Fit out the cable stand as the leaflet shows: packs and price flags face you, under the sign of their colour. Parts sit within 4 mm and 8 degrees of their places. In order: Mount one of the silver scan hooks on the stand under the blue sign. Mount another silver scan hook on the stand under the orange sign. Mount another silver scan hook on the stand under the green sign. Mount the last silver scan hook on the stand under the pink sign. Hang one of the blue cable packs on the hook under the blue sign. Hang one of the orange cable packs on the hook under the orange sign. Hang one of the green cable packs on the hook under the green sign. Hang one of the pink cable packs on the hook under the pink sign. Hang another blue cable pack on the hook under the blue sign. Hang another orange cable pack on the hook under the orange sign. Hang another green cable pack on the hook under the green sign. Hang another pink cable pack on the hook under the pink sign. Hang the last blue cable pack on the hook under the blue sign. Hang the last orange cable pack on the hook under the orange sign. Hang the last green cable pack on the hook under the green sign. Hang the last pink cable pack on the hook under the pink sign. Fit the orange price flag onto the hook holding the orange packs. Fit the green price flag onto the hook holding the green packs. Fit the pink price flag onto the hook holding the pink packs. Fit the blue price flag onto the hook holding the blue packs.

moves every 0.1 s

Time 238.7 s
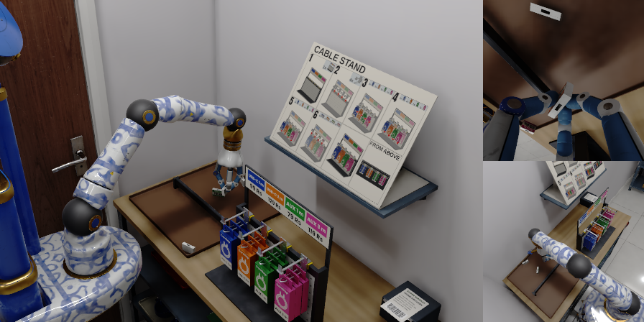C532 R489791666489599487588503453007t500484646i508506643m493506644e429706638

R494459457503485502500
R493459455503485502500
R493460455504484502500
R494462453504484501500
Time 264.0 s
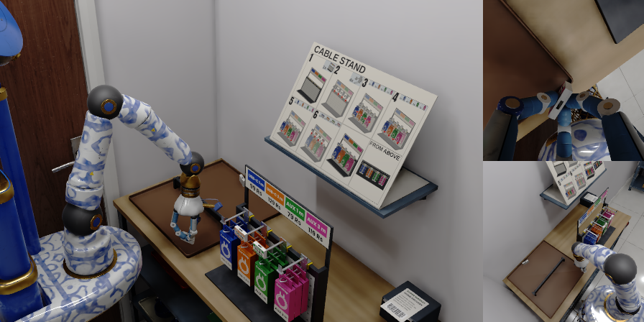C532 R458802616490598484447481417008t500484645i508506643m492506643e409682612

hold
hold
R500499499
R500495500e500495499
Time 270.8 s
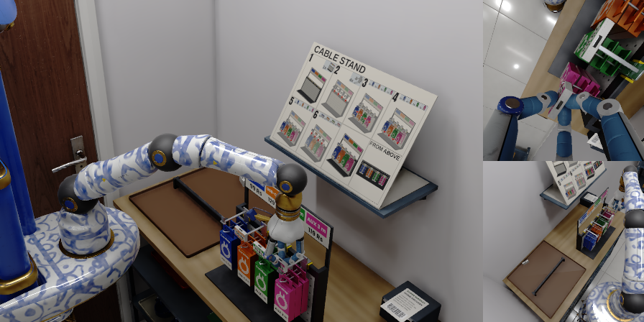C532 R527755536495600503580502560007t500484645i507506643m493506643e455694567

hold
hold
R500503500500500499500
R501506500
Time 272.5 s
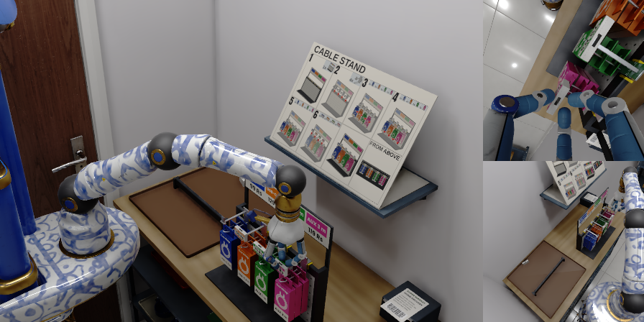C532 R527755537497600503580501560022t500477646i514509644m486509644e455693567

R486474519498490502500i510505503m490505503
R476482534497482502500i507503502m493503502
R469487543495478502500
R465490546495476503500
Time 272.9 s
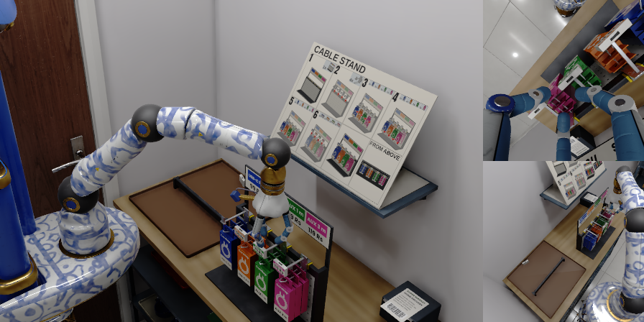C532 R516747552495600496561506579036t500473646i522513647m478513646e445679577

R464493548495474503500
R464495548495474502500m499500500
R465498549496474501500
R466501549496474500500
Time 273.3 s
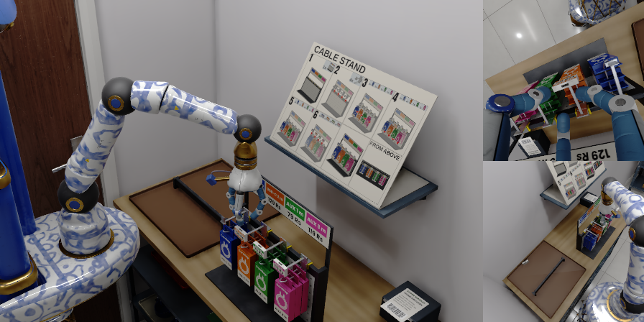C532 R501746572497599487525513596037t500473646i523513647m477513646e426665587

R468504550496474500500
R470506551497474500500
R474509553498474500500
R478512554498474499500
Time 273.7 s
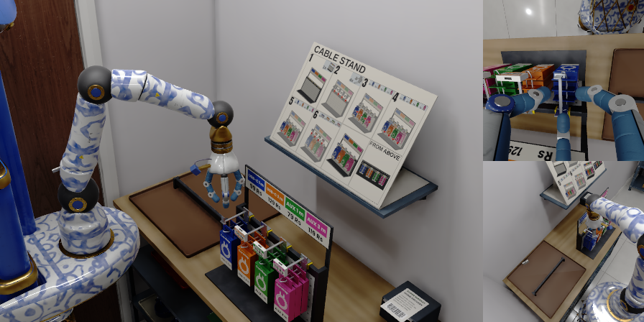C532 R488749595505598482486518597037t500473646i523513647m477513646e411659592

R483515555498474499500
R487518555498475499500
R491519555499476499500
R495520555499476499500
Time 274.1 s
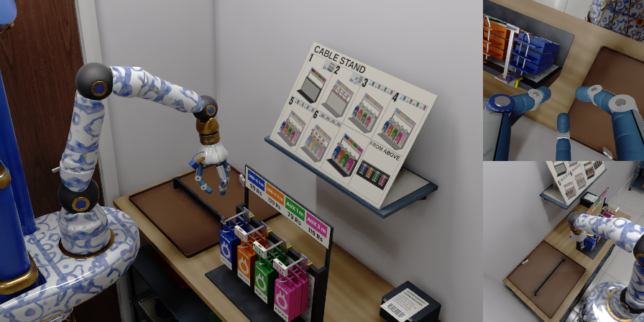C532 R483757619514597483451522585037t500473646i523513647m477513646e408659596

R498521555499476499500
R501522555500476499500
R503523555500477499500
R504524554500478499500
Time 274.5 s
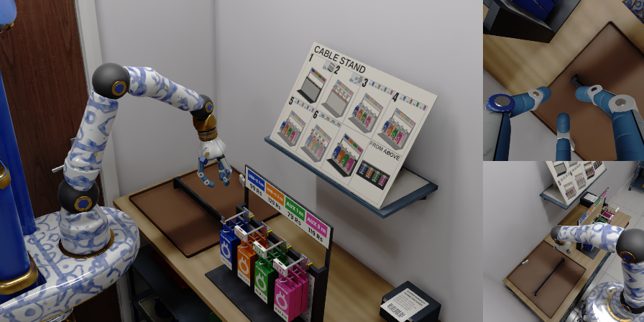C532 R483767643521597487425524562037t500473646i523513647m477513646e417663604

R505524554500478498500
R506524553500477497500
R508525552500478497500
R509526552500478497500
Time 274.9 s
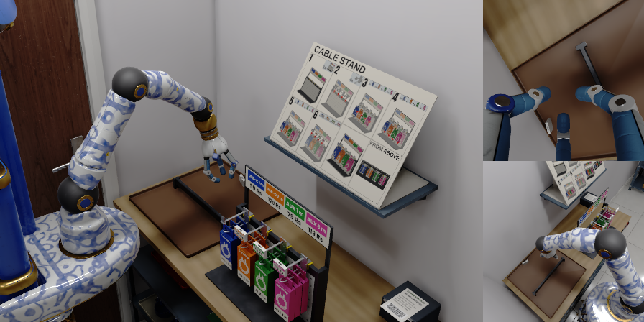C532 R486778667526596494409527533037t500473646i523513647m477513646e426671616

R510527552500478497500
R510527551500479496500
R511528551500479496500
R511529550500479496500
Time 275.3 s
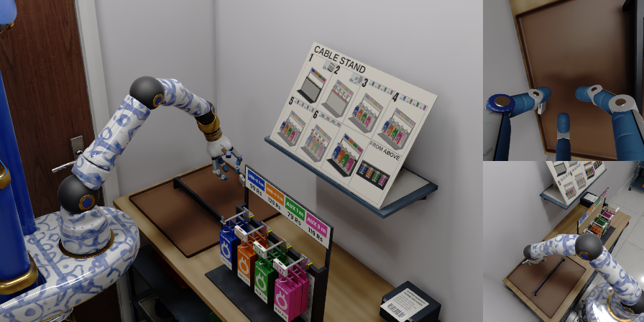C532 R490791690531595502405531501037t500473646i523513647m477513646e435683628

R512530548500479495500
R513531546500480495500
R513529539499483496500
R512525529500488496500
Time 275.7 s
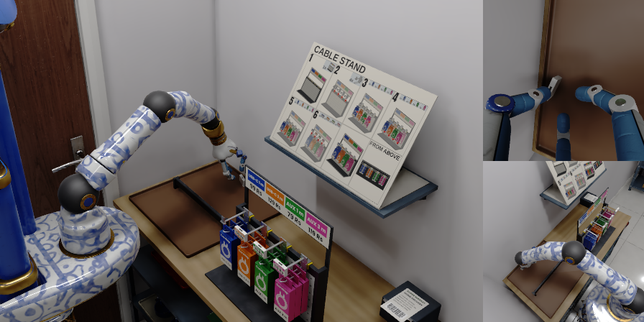C532 R494804708534594509410535475037t500473646i523513647m477513646e441700640

R508514515501494497500
hold
hold
R501500499
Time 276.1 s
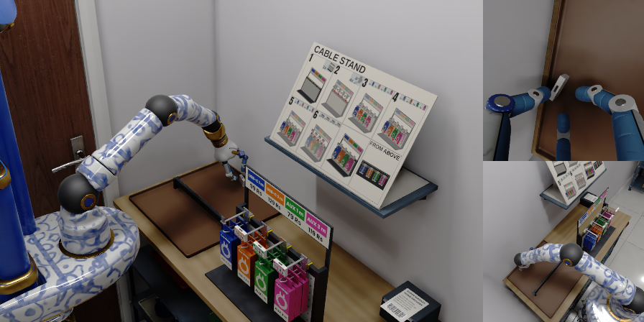C532 R495806711535593511411537472037t500473646i523513647m477513646e442704642

R502502500500500500500
R505508502500499500500
R509514503500498500500
R508515503500498500500
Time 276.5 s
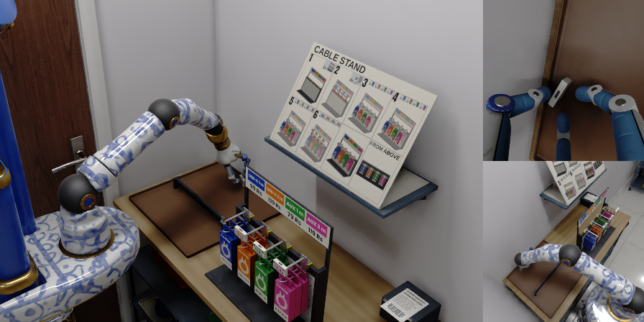C532 R498810712535593511412536471037t500473646i523513647m477513646e443708643

R505513502
R502512501
R500510501
R500506500
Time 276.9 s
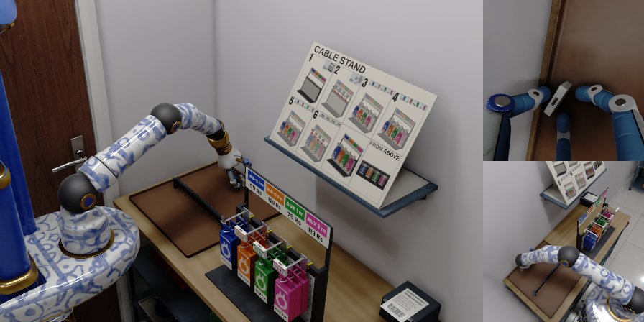C532 R498815713534593512412536470037t500473646i523513647m477513646e444712644

hold
hold
Rt500502500i498499500m502499500
Rt500508500i493496500m507496500
Rt500511500i490494500m510494500
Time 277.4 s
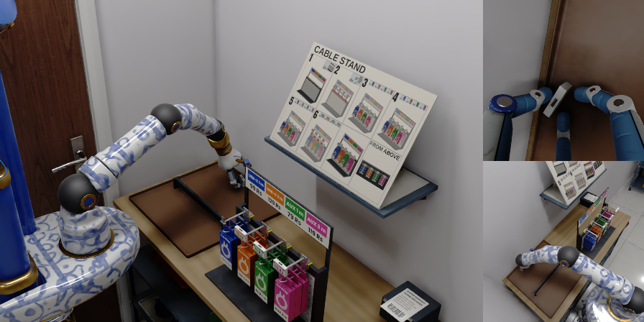C532 R499815712535593512412537470030t500477646i520511647m480511647e445712644

Rt500506500i495497500m505497500
Rt500503499i494497498m506497498
Rt500501500i498499500m502499500
Rt500501500i498499499m502499499
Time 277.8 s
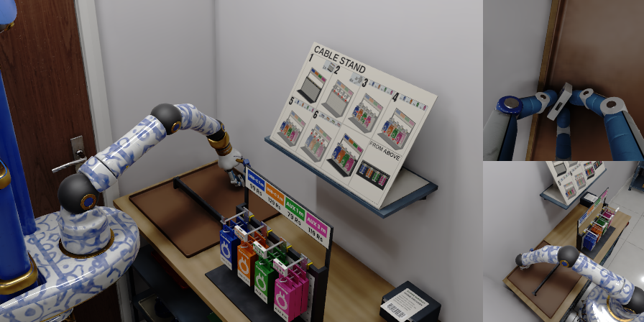C532 R499815712535593512412537470017t500482646i514508646m486508646e445712644

Rt500504499i495497498m505497498
Rt500508497i491494495m509495495
Rt500508496i490494495m510494495
R499498500t500508497
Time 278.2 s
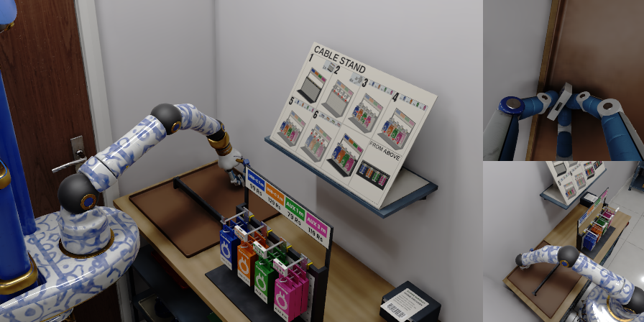C532 R499815712535593512412537470007t500484646i507506643m493506643e445712644

R497488498i496496498m503496498
R494478496t500508497i498496499m502496499
R493474494t500508496i498495498m502495499
R494477495i496495497m504496498
